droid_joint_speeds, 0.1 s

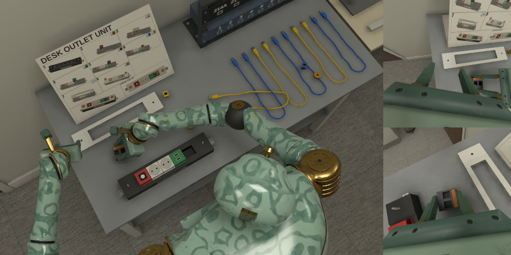R joints 74 -5 -86 63 -122 56 -28, 514 190 47, 12 59 -80, 98 -21 -1, 44. L joints 58 62 -47 106 -138 78 -5, 577 325 162, 55 -19 -82, -34 -94 -1, 59. Torso joints 288. Base. Camera 34 164 1430, 29 -16 -94, -50 -86 -1

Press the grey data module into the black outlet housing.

[0.12, 0.04, 0.02, 0.14, -0.01, 0.11, 0.09, 0.73, 0.00, 0.00, 0.00, 0.00, 0.00, 0.00, 0.00, 0.46, 0.000, 0.000, 0.000, 0.00]
